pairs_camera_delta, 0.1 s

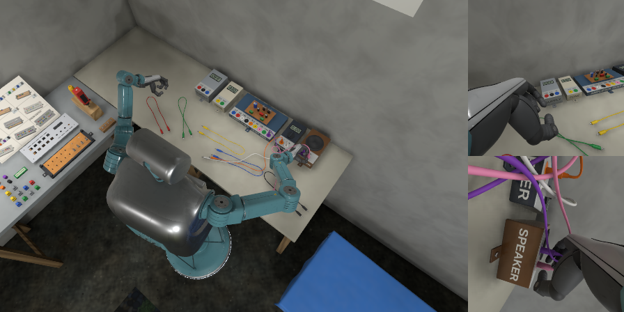R 402 1 1589, 88 34 33, 25 -92 29, 10, tips 18 29 107, 18 65 108, 6 44 77. L -367 -340 1585, 47 58 66, -47 80 -37, 9, tips 17 -30 106, 18 -64 108, 6 -43 74. Base. Camera 1527, -3 -44 -90

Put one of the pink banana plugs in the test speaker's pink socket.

R: position x=-2 y=-8 z=-16 rotation rx=+0.0 ry=+0.1 rz=+0.1 grip=-1 thumb thumb_x=+0 thumb_y=+0 thumb_z=+0 index index_x=+0 index_y=-1 index_z=+0 middle middle_x=+0 middle_y=+0 middle_z=+1 | L: position x=+0 y=+0 z=+0 grip=+1 thumb thumb_x=+0 thumb_y=+0 thumb_z=+0 index index_x=+0 index_y=+0 index_z=+0 middle middle_x=+0 middle_y=+0 middle_z=+0 | base forward=+0 left=+0 turn_left=+0.0
